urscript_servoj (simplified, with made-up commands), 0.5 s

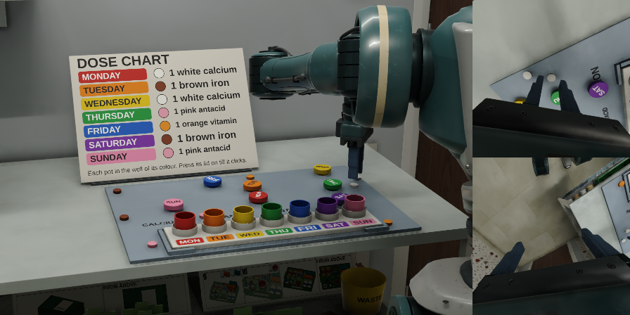R joints 95 40 -84 114 -83 96 -105, 396 -129 239, 0 0 -100, 0 100 0, 110. L joints 73 33 -87 73 -101 79 -67, 547 197 48, 1 -1 -100, -95 31 -1, 30. Torso joints 414. Base. Camera -1117 333 641, 94 7 -32, 8 -100 1
right: servoj([1.6512, 0.6939, -1.4719, 1.9944, -1.4518, 1.6820, -1.8313])
right: rq_move(0)
left: servoj([1.2820, 0.5679, -1.5265, 1.2746, -1.7674, 1.3825, -1.1692])
left: rq_move(185)
set_torso([0.414])
set_base([0.000, 0.000, 0.0000])

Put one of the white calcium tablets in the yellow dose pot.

right: servoj([1.6511, 0.6934, -1.4721, 1.9935, -1.4520, 1.6820, -1.8316])
left: servoj([1.2466, 0.5462, -1.5402, 1.2314, -1.7889, 1.3427, -1.1748])
left: rq_move(214)
